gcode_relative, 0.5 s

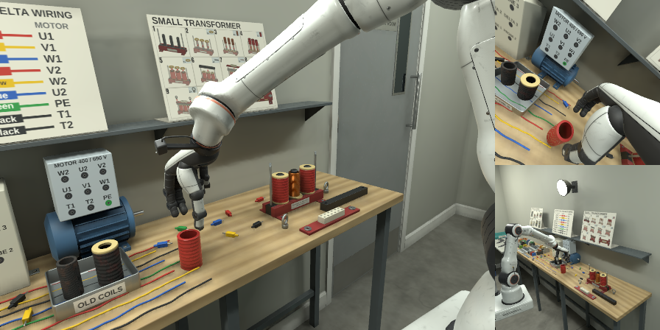R 618 272 985, 0 -1 -100, 99 14 0, 78, tips 21 17 177, 34 116 178, 9 116 178, -14 57 94, -31 55 84. Camera -58 477 1300, 84 -47 -27, -49 -87 -4

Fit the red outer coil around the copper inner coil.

G91 G1 X-0.8 Y3.2 Z-8.9 A0.0 B0.0 C0.0 S78.8
